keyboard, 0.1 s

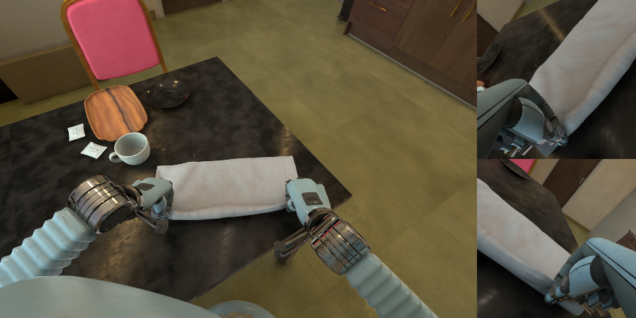R 134 583 278, 0 100 0, -8 0 100, 0, tips 18 82 126, 18 96 126, 7 69 79, -10 65 58, -22 62 51. L -185 583 253, -6 94 -34, -17 -35 -92, 0, tips 18 -81 126, 18 -94 126, 6 -67 80, -10 -65 58, -22 -62 51. Head 14 54. Camera 1368, 0 81 59, 100 0 0

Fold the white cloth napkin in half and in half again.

R> thumb 0 -2 1 index 0 1 0 L> thumb 0 1 1 index 0 -2 1
